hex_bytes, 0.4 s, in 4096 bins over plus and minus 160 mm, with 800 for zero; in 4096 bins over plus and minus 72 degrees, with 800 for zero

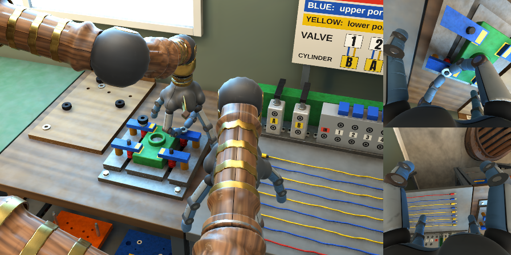R 72 730 658, 0 100 0, -34 0 94, 195, tips 0 -110 179, 109 0 179, 0 109 179, -109 0 179. L -51 860 1108, -3 100 3, -63 1 -77, 21, tips 0 20 162, 121 0 174, 0 -21 163, -121 0 174. Base. Camera 952, -2 61 79, 100 3 0

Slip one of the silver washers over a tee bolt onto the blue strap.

8008008008008008000008008008008008008008008008008008008007F9808845800800800F7E800800800800800800800800800800800800800800800
